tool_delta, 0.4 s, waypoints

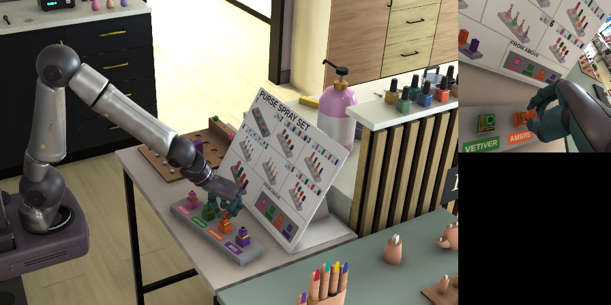R -8 949 1270, -1 100 1, 99 1 12, 9, tips 13 35 123, 23 60 125, 6 58 124, -10 43 56, -22 42 51. Base. Camera 1033, 0 51 86, 100 -1 0

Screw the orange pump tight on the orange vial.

R502500500500500553491t506523491i498486495m500492497r500500500l501499501 B500500500
